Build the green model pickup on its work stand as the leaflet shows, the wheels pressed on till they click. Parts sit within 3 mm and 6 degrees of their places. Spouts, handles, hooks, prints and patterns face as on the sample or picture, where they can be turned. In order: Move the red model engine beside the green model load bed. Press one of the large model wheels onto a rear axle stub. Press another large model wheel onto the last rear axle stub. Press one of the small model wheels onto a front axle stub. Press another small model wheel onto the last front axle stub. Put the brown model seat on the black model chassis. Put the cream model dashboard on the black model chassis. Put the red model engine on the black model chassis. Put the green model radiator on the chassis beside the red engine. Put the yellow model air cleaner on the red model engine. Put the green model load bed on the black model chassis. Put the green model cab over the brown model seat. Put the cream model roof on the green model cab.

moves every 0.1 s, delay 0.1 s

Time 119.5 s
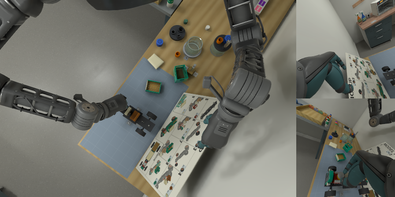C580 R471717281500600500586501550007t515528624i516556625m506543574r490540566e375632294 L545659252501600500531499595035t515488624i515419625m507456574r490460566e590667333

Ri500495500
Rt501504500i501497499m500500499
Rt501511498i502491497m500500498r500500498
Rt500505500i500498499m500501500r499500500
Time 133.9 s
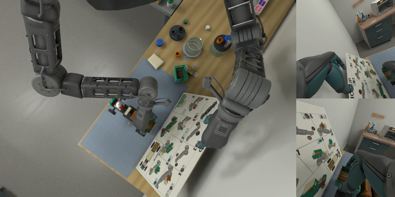C580 R504727258527595482444500417034t515513624i515578625m506545563r490543556e415678299 L545659252501600500531500595035t515488624i515419625m507456574r490460566e590667333

R499505503
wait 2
R500503501t500514498i502485498
R500500500500500500500t499500500i500499500
R500498500t500498500i500502500
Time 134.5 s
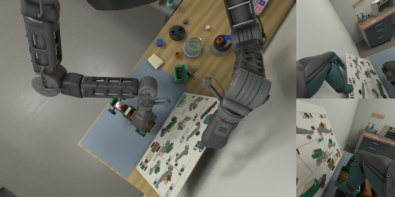C580 R504727258527595482444500417035t515512624i515579625m506545563r490543556e415678299 L545659252501600500531499595035t515488624i515419625m507456574r490460566e590667333

R500494500t500496500i499504500
R500485500500498500500t501494500i500508500m500499503r500499502e498494494
R502476503500496500500t500495500i500508500m500500506r500499505e497492492
R510476516501493501500t500498500i501504500m500498507r500499505e502495494
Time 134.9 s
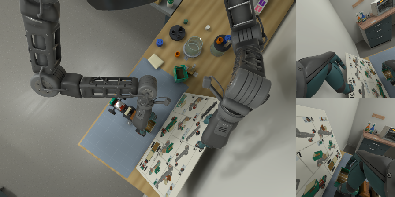C580 R504723259527595482445500416043t515507624i515585626m506544565r490542557e414677298 L545659252501600500531499595035t515488624i515419625m507456574r490460566e590667333

R519481531501489501500m500500506r500499506e508500498
R525490542500486501500i500499500m500500505r500499505e512505501
R527498545500486501500r500499505e516508503
R528503547501486500500m500500503e518509505
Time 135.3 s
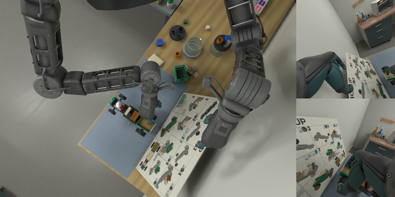C580 R514716275528595488462499407045t515506624i515587626m506544573r490540565e419677297 L545659252501600500531499595035t515488624i515419625m507456574r490460566e590668333

R528505547501486500500e519509506
R527507547501486500500e520509507
R528507546500486499500e521508508
R528507546500486499500e522508509
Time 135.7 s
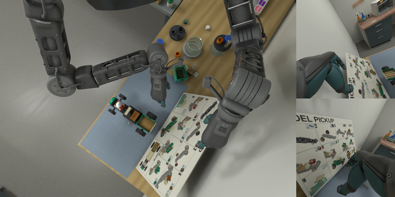C580 R524719293530595494479500402044t515506624i515587626m506543574r490540566e425680299 L545659252501600500531499595035t515488624i515419625m507456574r490460566e590668333

R528508546500486499500e522508510
R527510546500486499500e522508510
R527513545500486499500e522507511
R524517541500486498500e519506511
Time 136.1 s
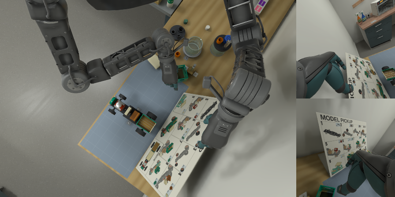C580 R536723312532595500500500400044t515506624i515587626m506543574r490540566e435684304 L545659252501600500531499595035t515488624i515419625m507456574r490460566e590667333

R521522535501487498500e514505510
R512526521501490499500e506503507
R505525509500494499500e499502503
R500516501
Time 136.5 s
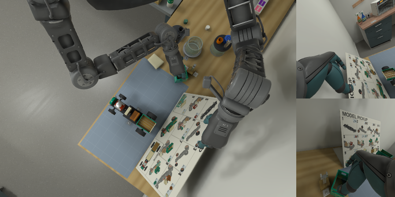C580 R544732325533594505516500401044t515506624i515587626m506543574r490540566e441686308 L545659252501600500531499595035t515488624i515419625m507456574r490460566e590667333

hold
hold
hold
R500507500t500494500i500506500
R500514500t500491500i500509500
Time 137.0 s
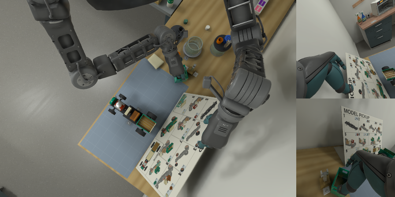C580 R544735325533594505517499402044t515506624i515587626m506543574r490540566e441686308 L545659252501600500531499595035t515488624i515419625m507456574r490460566e590667333

R500516501t500492500
R500513501
R500508500500500499500
hold
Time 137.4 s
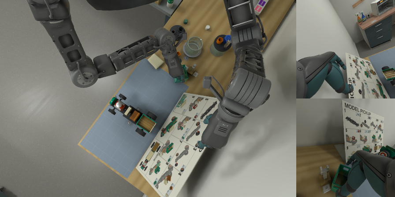C580 R544741325533594505517500401057t515498624i515596626m506543574r490540566e440687310 L545659252501600500531499595035t515488624i515419625m507456574r490460566e590667333

hold
hold
Rt500507500i500495500
Rt500513500i500489500
Rt500513500i500489500
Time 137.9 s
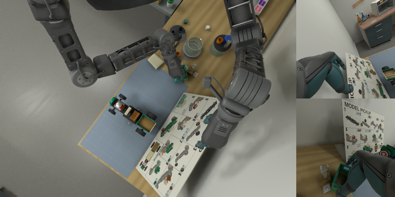C580 R544741325534594505517499401053t515501624i515593626m506543574r490540566e440687310 L545659252501600500531499595035t515488624i515419625m507456574r490460566e590667333

Rt500505500i500489500
Rt500505500i500496500m500500499
Rt500516500i501486500m500500497r500500497
Rt501528497i502477498
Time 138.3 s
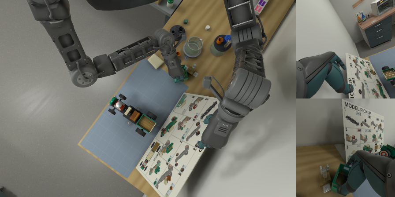C580 R544741325534594505517499401045t515506624i515588625m506543573r490540566e440687310 L545659252501600500531499595035t515488624i515419625m507456574r490460566e590667333

Rt502529497i503473498m500500497r500500497
R500498500t502529496i502471497m500500497r500500497
R500488500500499500500m500500497r500500497e501496494
R498476498500497501500t502529496i502471496m500500497e499494489
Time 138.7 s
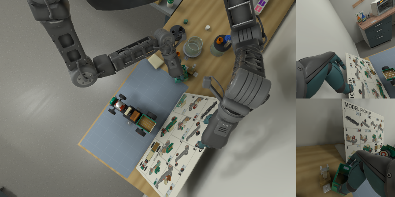C580 R544741325534594506517500401043t515508624i515588626m506544570r490540562e440687310 L545659252501600500531499595035t515488624i515419625m507456574r490460566e590667333

R491467490500494501500m500500497r500500497e488489481
R481465482500490501500e476483473
R473467474499488501500m500500497r500501497e465477468
R468472469499487501500e457472468
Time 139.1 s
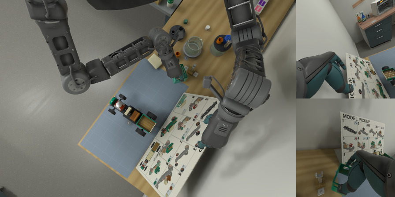C580 R538727320532594509528499404043t515508624i515587626m506544567r490540559e435683302 L545659252501600500531500595035t515488624i515419625m507456574r490460566e590667333

R466475468500487501500m500500497r500501498e452467471
R465477467500487501500e450463476
R465478466500487501500e449460482
R465479466500487501500t503529496m500501499r500501499e448458487
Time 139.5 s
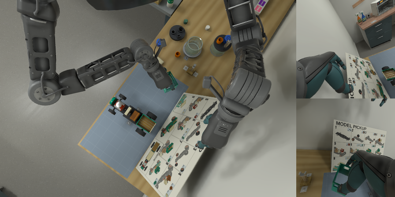C580 R524716306528595514546499411043t515508624i515587626m506544564r490542557e416669290 L545659252501600500531500595035t515488624i515419625m507456574r490460566e590667333

R464480466500487500500e449455493
R464480465501487500500
R464481465501487500500
R464481465501487500500
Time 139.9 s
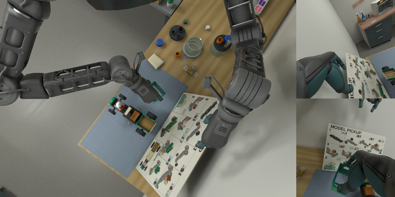C580 R508708292524595519562500422043t516507625i515587626m506545563r490542556e394650287 L545659252501600500531500595035t515488624i515419625m507456574r490460566e590668333

R463482466501487500500
R463484465501487499500
R465491467501488499500
R470498471501489499500
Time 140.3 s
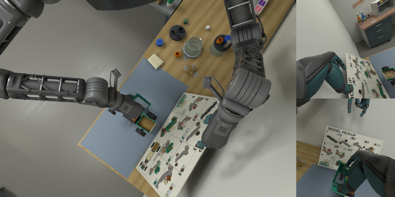C580 R492700278521595525576500435043t516507625i515587626m506545563r490543556e378633292 L545659252501600500531500595035t515488624i515419625m507456574r490460566e590667333

R481509481501491499500
R492516491501494499500e501498498
R498513499e504500496
R500505500
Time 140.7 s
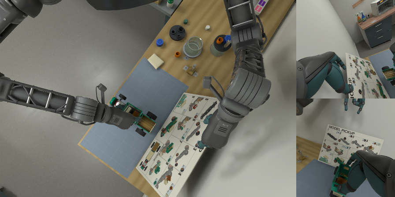C580 R485704271520594528583500444043t516507625i515587626m506545563r490543556e374628294 L545659252501600500531499595035t515488624i515419625m507456574r490460566e590667333

hold
hold
hold
hold
R500500501
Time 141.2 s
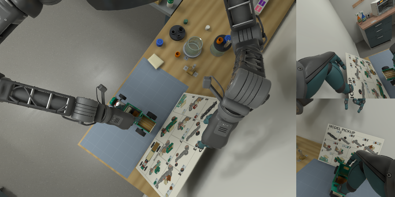C580 R485705271519594528583500444043t516507625i515587626m506545563r490543556e374628294 L545659252501600500531499595035t515488624i515419625m507456574r490460566e590667333

hold
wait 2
R499503500499499501500
R499507501
R499511501
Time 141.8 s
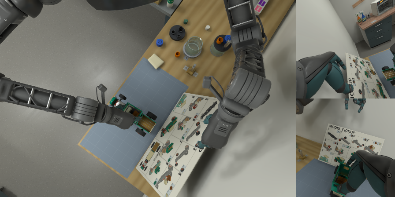C580 R485705271519594528583500444043t516507625i515587626m506545563r490543556e375628294 L545659252501600500531499595035t515488624i515419625m507456574r490460566e590667333

R499513500
R500514499
R500515500499500500500
R500515500
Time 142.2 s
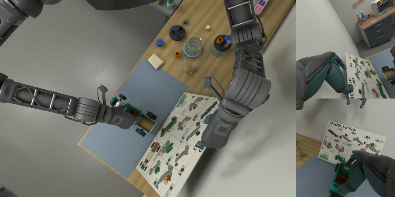C580 R485711271518594528583500444043t516507625i515587626m506545563r490543556e376630293 L545659252501600500531499595035t515488624i515419625m507456574r490460566e590667333

R500513500
R500509500
R500506500
R500504500
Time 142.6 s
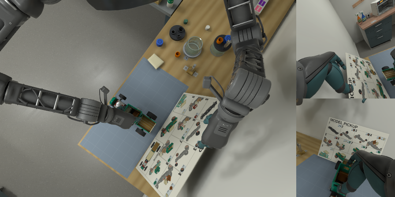C580 R485716271518595527583500445043t516507625i515587626m506545563r490543556e377632293 L545659252501600500531499595035t515488624i515419625m507456574r490460566e590667333

R500504500
R499505501
R498506501
hold
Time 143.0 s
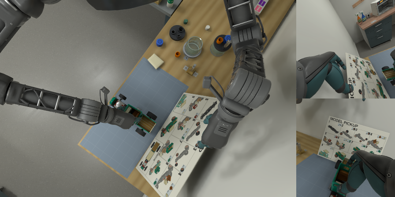C580 R485718271518595527583500445043t516507625i515587626m506545563r490543556e377633293 L545659252501600500531500595035t515488624i515419625m507456574r490460566e590667333

R498504502
hold
hold
R500502501t500522498i501478499
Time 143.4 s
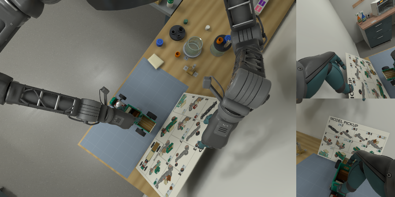C580 R485718271519595526583499445043t516508625i516587625m506545563r490543556e377633293 L545659252501600500531500595035t515488624i515419625m507456574r490460566e590667333

R500500500500500500500t500507500i500493500
R500498500t500499500i500501500
R500494501t500497500i500503500
R500485501t500495500i500504500
R501479503t500490500i500508500m500499505r500499504
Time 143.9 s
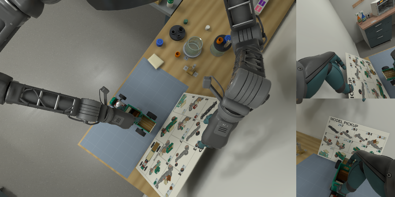C580 R485716272519595526583499445047t516505625i515591625m506545563r490543556e376632293 L545659252501600500531499595035t515488624i515419625m507456574r490460566e590667333

R506482517500501500500t499492500i500506500m500498507r500499505
R513491533500503500500t499495500i500503500m500499509r500500507
R516503543500503500500i500499500m500500506r500499506
R518511546500503500500t500501500m500501504r500499505e507521500
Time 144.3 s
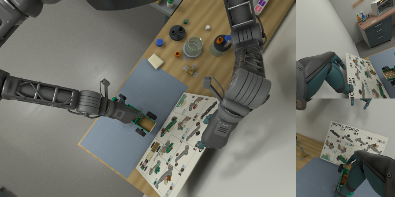C580 R487711278519595526582499443058t515497625i515597625m506543569r490542561e375633295 L545659252501600500531500595035t515488624i515419625m507456574r490460566e590667333

R518515546500503500500
R518517546500504500500m500500502
R517519546501504500500
R518520546501503500500r500500501
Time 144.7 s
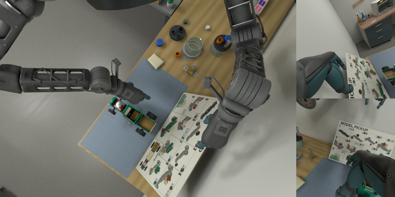C580 R495717298520595525579499439057t515498625i515596625m506544574r490541565e379644296 L545659252501600500531499595035t515488624i515419625m507456574r490460566e590667333

R518520545500503500500e519537507
R517520545500503500500e520538510
R517521545500503500500e521538514
R517522545500503500500e522538518
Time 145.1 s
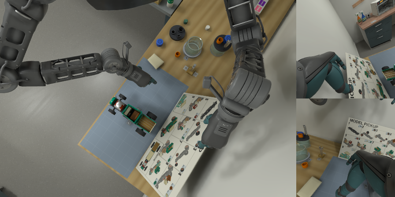C580 R503726319522594525576500435057t515498625i515596625m506543574r490541566e389664301 L545659252501600500531499595035t515488624i515419625m507456574r490460566e590667333

R517523544500503500500e523536521
R516525542500503500500e522534524
R514528537500503499500e520529524
R511531531500503499500e517523522
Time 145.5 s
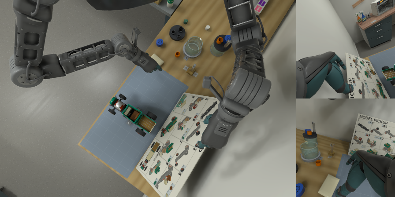C580 R510737337523594524572500431057t515498625i515596625m506543574r490541566e398678310 L545659252501600500531499595035t515488624i515419625m507456574r490460566e590667333

R506530518500502500500
R502525507
R500515500
hold
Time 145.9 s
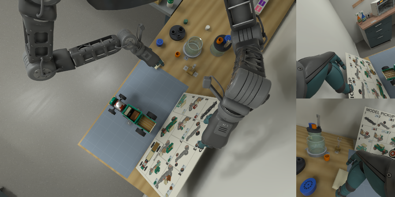C580 R513747344524594523571499429057t515498625i515596625m506543574r490541566e402682315 L545659252501600500531499595035t515488624i515419625m507456574r490460566e590667333

hold
hold
hold
R500507500
R500515499
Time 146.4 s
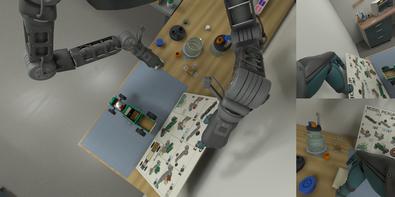C580 R513749344524594523571499429057t515498625i515596625m506543574r490541566e402683315 L545659252501600500531499595035t515488624i515419625m507456574r490460566e590667333

R500516499501501500500
R500513499
R500507500500500500500
hold
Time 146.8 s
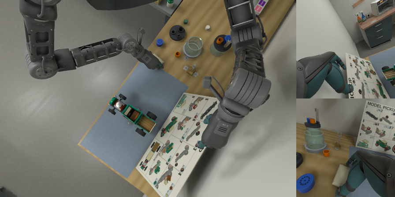C580 R513755343524594524570500429057t515498625i515596625m506543574r490541566e402684317 L545659252501600500531499595035t515488624i515419625m507456574r490460566e590667333

hold
R500500500
Rt500505500i500494500
Rt500511500i500488500
Rt500511500
